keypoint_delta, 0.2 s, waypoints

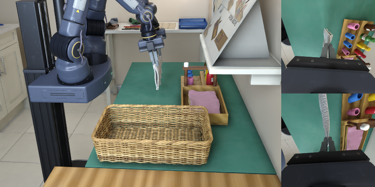R 54 443 1403, 19 98 -2, 97 -20 -11, 4. L 76 444 1583, 19 98 -1, 97 -19 -12, 4. Base. Camera 611, -1 39 92, 100 4 0

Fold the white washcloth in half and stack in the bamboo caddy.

R500494405506499499497501500 L501495405497501500506500498 B500500501
